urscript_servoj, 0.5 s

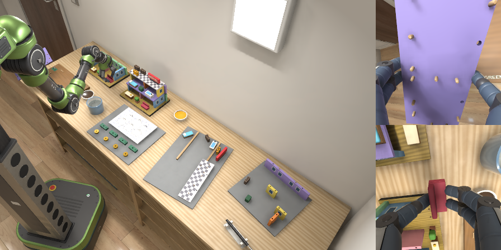R joints -1 13 92 -21 -71 -147, 603 -250 969, 0 0 -100, -85 52 0, 18, tips 0 -18 144, 12 18 146, -12 17 146. L joints 8 11 98 23 -110 36, 598 256 991, 52 7 -85, -61 -66 -43, 99, tips 0 57 146, 12 -59 147, -12 -59 147. Torso joints 759. Base. Camera -705 -1012 2233, 63 13 -76, 21 -98 1
servoj([-0.0146, 0.2205, 1.6070, -0.3743, -1.2307, -2.5633]) # right
rq_move(218) # right
set_thumb([0.000, -0.018, 0.144]) # right
set_index([0.012, 0.018, 0.146]) # right
set_middle([-0.012, 0.017, 0.146]) # right
servoj([0.1420, 0.1905, 1.7074, 0.3989, -1.9141, 0.6304]) # left
rq_move(55) # left
set_thumb([0.000, 0.057, 0.146]) # left
set_index([0.012, -0.059, 0.147]) # left
set_middle([-0.012, -0.059, 0.147]) # left
set_torso([0.759])
set_base([0.000, 0.000, 0.0000])

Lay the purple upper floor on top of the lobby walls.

servoj([-0.0120, 0.2184, 1.6100, -0.3716, -1.2301, -2.5655]) # right
rq_move(249) # right
set_thumb([0.000, 0.000, 0.136]) # right
set_index([0.012, 0.000, 0.139]) # right
set_middle([-0.012, 0.001, 0.139]) # right
servoj([0.1395, 0.1883, 1.7126, 0.3978, -1.9150, 0.6333]) # left
rq_move(85) # left
set_thumb([0.000, 0.031, 0.146]) # left
set_index([0.012, -0.036, 0.148]) # left
set_middle([-0.012, -0.036, 0.148]) # left
set_base([0.022, 0.041, 0.0000])
